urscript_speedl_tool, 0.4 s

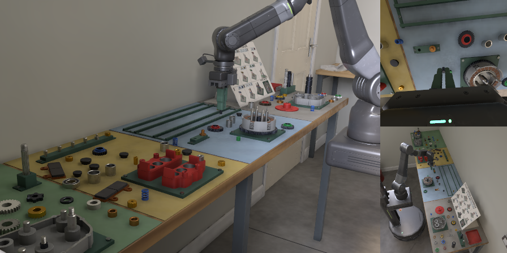R 115 317 1373, 0 100 0, 55 0 84, 7. Base. Camera 1283, 1 27 96, 100 -3 0

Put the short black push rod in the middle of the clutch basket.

speedl(in_tool([-0.108, 0.202, -0.044, 0.00, 0.00, 0.00]), a=5)
rq_move(255)
set_base([0.000, 0.000, 0.000])
